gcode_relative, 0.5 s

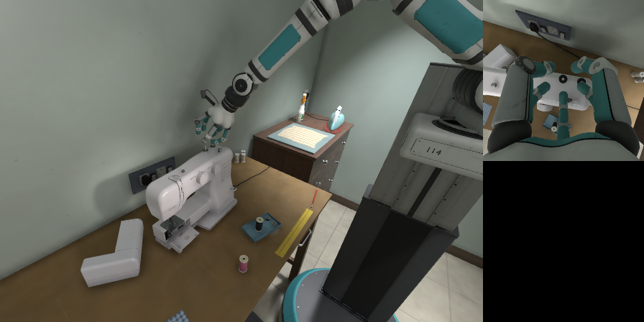R 269 -704 341, 16 -54 -83, -75 47 -46, 51, tips 0 -34 147, 32 -10 147, 20 27 147, -19 26 146, -32 -11 147. Camera 805 -138 676, -70 -51 -50, -62 78 7

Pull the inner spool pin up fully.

G91 G1 X1.6 Y-5.5 Z-26.3 A11.0 B3.3 C0.3 S25.5
M100 (thumb) 0.0 9.1 -0.9
M100 (index) -8.8 2.8 -1.2
M100 (middle) -5.8 -7.5 -1.2
M100 (ring) 5.5 -7.4 -1.2
M100 (little) 8.7 2.9 -1.2
